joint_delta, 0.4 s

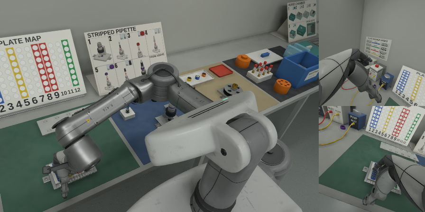R joints 93 13 -78 103 -124 83 -60, 437 208 41, -10 29 -95, 99 -3 -11, 64, tips 10 -4 134, 16 105 136, 7 47 80, -11 43 71. L joints -13 105 58 133 -117 89 -62, 474 393 391, 77 -13 -62, -40 -86 -31, 104, tips 9 10 133, 25 -112 135, 6 -113 135, -11 -113 131. Torso joints 595. Base. Camera -60 221 765, 61 -45 -65, -51 -85 11

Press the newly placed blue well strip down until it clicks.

R494502502491514490487502t500498500i500504499m500500500r500500500 L499502499497500498499500 T499
